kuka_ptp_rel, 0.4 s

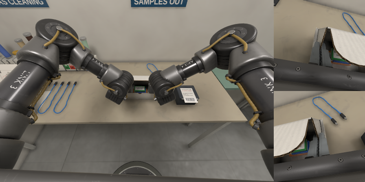R joints 100 5 -124 115 -77 -59 26, 596 -98 117, 84 4 -54, 3 -100 -2, 2. L joints 101 3 -125 115 -78 -58 30, 594 97 117, 85 -3 -53, -2 -100 2, 3. Torso joints 700. Base. Head 2 49. Camera 128 3 592, 65 2 -76, 4 -100 0

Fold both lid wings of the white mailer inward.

R: PTP_REL {A1 0.16, A2 -0.53, A3 -0.59, A4 0.05, A5 -0.47, A6 -0.23, A7 1.25}
R: GRIP(3.9)
L: PTP_REL {A1 0.59, A2 -0.20, A3 -0.84, A4 0.09, A5 1.07, A6 0.20, A7 -0.08}
L: GRIP(17.6)
SET_torso({t1 -0.9})
